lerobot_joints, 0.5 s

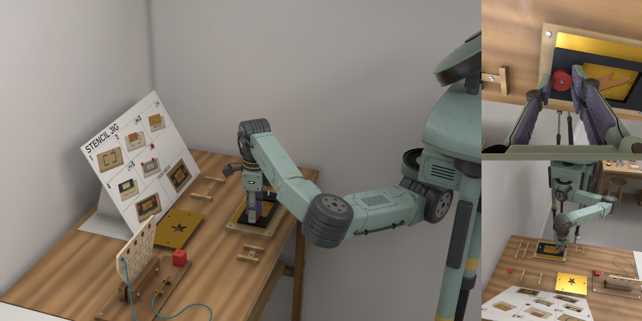R joints -75 100 77 112 76 98 -60, 648 133 54, 0 0 -100, 35 -94 0, 28. Torso joints 571. Base. Camera -104 1495 1048, 44 -76 -47, -86 -51 1
{"j1.pos": -74.7, "j2.pos": 100.1, "j3.pos": 76.9, "j4.pos": 111.8, "j5.pos": 75.5, "j6.pos": 98.2, "j7.pos": -60.1, "grip.pos": 23, "t1.pos": 570.5, "forward.pos": 0.0, "left.pos": 0.0, "turn_left.pos": 0.0}

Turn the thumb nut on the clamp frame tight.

{"j1.pos": -74.7, "j2.pos": 99.7, "j3.pos": 76.5, "j4.pos": 111.8, "j5.pos": 75.9, "j6.pos": 98.8, "j7.pos": 2.5, "grip.pos": 0, "t1.pos": 569.3, "forward.pos": -0.2, "left.pos": 0.0, "turn_left.pos": 0.0}
